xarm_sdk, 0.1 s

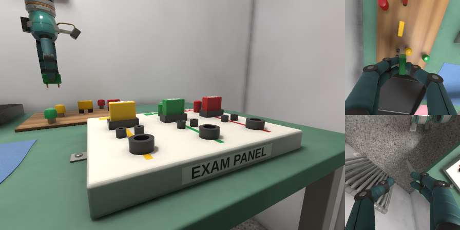R 429 -305 161, -1 2 -100, 1 100 2, 34, tips 0 -26 145, 12 25 146, -12 25 147. L 532 452 122, 0 0 -100, -61 -79 0, 9, tips 0 13 145, 12 -13 147, -12 -13 147. Base. Head 14 12. Camera 179 23 104, 95 24 -20, 25 -97 0
right.set_servo_cartesian([428.8, -304.7, 160.9, 178.9, -0.3, 179.3])
right.set_gripper_position(229)
right.move_thumb(0.0, -26.1, 145.4)
right.move_index(11.5, 24.9, 146.4)
right.move_middle(-11.5, 25.2, 146.5)
left.set_servo_cartesian([532.2, 452.0, 122.5, 179.9, 0.1, -37.9])
left.set_gripper_position(57)
left.move_thumb(0.0, 13.0, 144.9)
left.move_index(11.5, -12.6, 146.5)
left.move_middle(-11.5, -12.6, 146.6)
base.move(0.0, 0.0, 0.0)
head.move(14.3, 11.6)

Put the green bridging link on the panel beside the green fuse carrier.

right.set_gripper_position(230)
right.move_thumb(0.0, -25.9, 145.0)
right.move_index(11.5, 24.8, 146.4)
right.move_middle(-11.5, 25.4, 146.5)
left.set_servo_cartesian([527.7, 433.3, 123.5, 179.9, 0.1, -28.4])
left.set_gripper_position(0)
left.move_thumb(0.0, -3.4, 137.7)
left.move_index(11.5, 0.4, 141.6)
left.move_middle(-11.5, 0.4, 141.7)
head.move(14.1, 11.6)
